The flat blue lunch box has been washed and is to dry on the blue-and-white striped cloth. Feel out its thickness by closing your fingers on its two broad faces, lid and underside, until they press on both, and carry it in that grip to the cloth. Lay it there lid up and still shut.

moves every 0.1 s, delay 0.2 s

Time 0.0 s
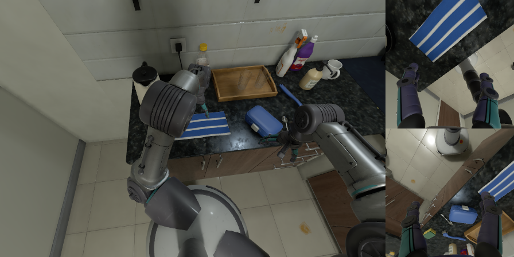C560 R564609293500600500421500561083t500450596i508549597m492549597e564559238 L505624341500600500579500439083t500550596i508451597m492451597e490558293

hold
L501500501501501500500
L504503508504505501500
L511507519509511501500
L520512530515518501500
L531515539520525501500e510515519
L542517545524532500500e511520524
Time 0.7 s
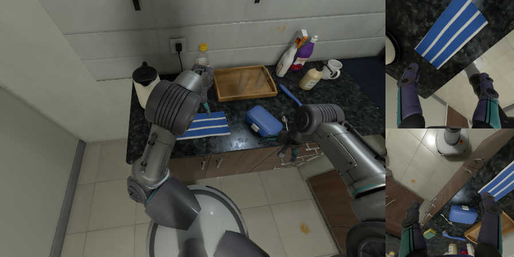C560 R564609293500600500421500561083t500450596i508549597m492549597e564559238 L509626348500600510571507430083t500550596i508451597m492451597e492559295

L554517547528537497500e513526525
L564516544532539494500e515531524
L571513537534539492500e514535524
L572508528535538489500
L568503519535536487500
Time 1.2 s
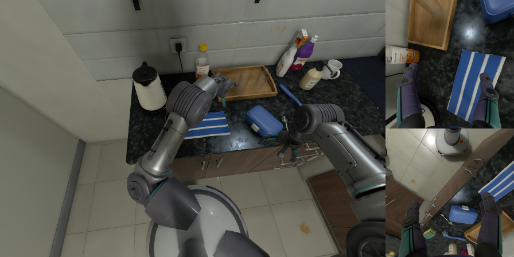C560 R564609293500600500421500561083t500450596i508549597m492549597e564559238 L537635372525582552519548414083t500550596i508451597m492451597e499572307

L558499511535530486500
L546495505534524485500
L533493500530519486500e502535511
L521494498525514487500e499531509
L512494498520509489500e501524504
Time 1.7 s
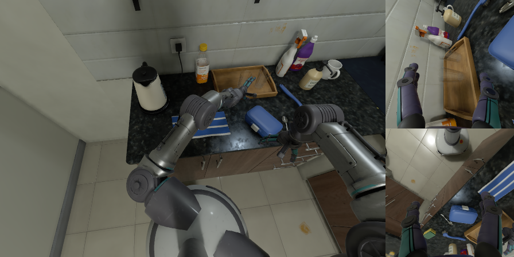C560 R564609293500600500421500561083t500450596i508549597m492549597e564559238 L568635380569536562497588453083t500550596i508451597m492451597e505593317

L507496497514506493500e499517503
L503498498508503496500
hold
hold
hold
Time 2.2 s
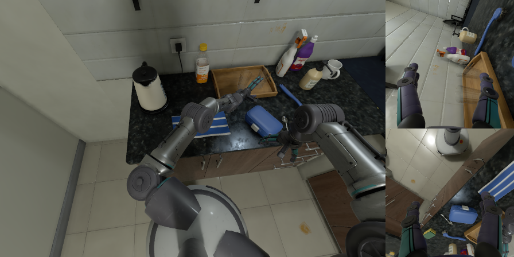C560 R564609293500600500421500561083t500450596i508549597m492549597e564559238 L575632379583503556507598484083t500550596i508451597m492451597e504605320

L500499499
R500502500
R500506499e500506500 L500499500e500500500
R500509499e500510499 Le499501500
R499510500e500512500 Le498502500
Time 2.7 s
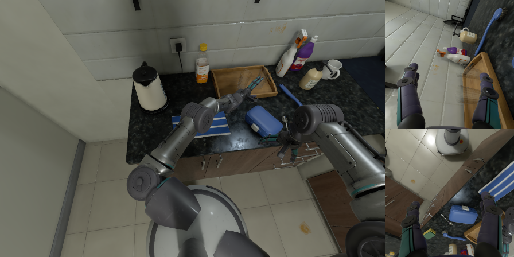C560 R564610294500600500421500561083t500450596i508549597m492549597e564559238 L575632379583503556507598484083t500550596i508451597m492451597e504605320

R499512500e500513500 Le498502499
R500515500e499516500 Le498503499
R500516500e499518500 Le497504499
R500517499e500519500 Le497505499
R500519499e500519499 Le497506498
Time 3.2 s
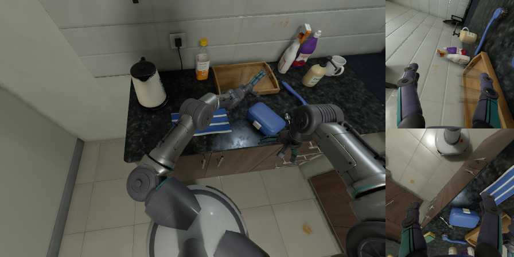C560 R564609293500600500421500561083t500450596i508549597m492549597e564558238 L575624379583503556507598484083t500550596i508451597m492451597e504598319

R500520500e500520500 Le497507498
R500521500e500520500 Le497507498
R500521500e500520500 Le497508498
R500521500e500520500 Le497509498
R500521499e500520500 Le497510498
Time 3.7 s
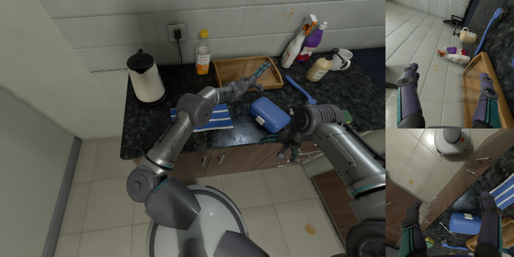C560 R564610293500600500421500561083t500450596i508549597m492549597e564558238 L575613379583503556507598484083t500550596i508451597m492451597e502592318

R499520499e500520500 Le497510498
R499518500e500520500 Le497511498
R500517500e500520500 Le497512499
R500515500e500519499 Le496513499
R500513500e500516499 Le497511499
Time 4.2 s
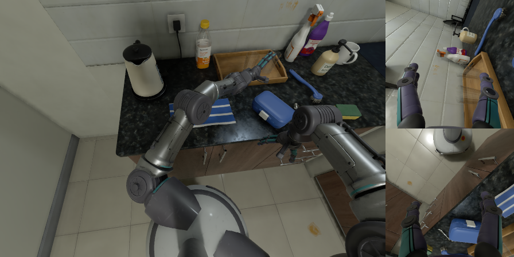C560 R563610293500600500421500561083t500450596i508549597m492549597e564559238 L575603379583503556507598484083t500550596i508451597m492451597e501588317

R500511500e500512500 Le498509499
R500509500e500509500 Le498507500
R500506500e500506500 L500501500
R500504499e500503500
hold
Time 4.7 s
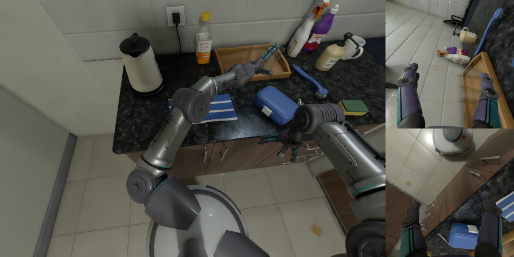C560 R564609294500600500421500561083t500450596i508549597m492549597e564559238 L575595379583503556507598484083t500550596i508451597m492451597e499585317

hold
R510500490 L499512498
R520500479 L497525498
R524500474 L497529497
R523500475 L499529499
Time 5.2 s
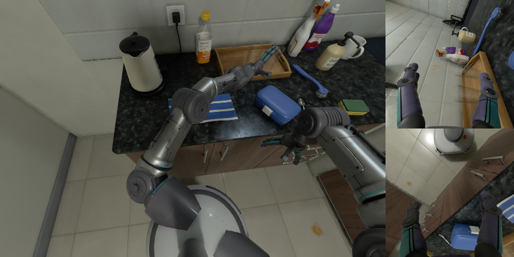C560 R567609290500600500421500561083t500450596i508549597m492549597e565559236 L575599378583503556507598484083t500550596i508451597m492451597e499585317

R523499475 L509530506
R524500475 L517530511
R524500475 L512527508
R522500477 L504521502
R513500485 L503512496
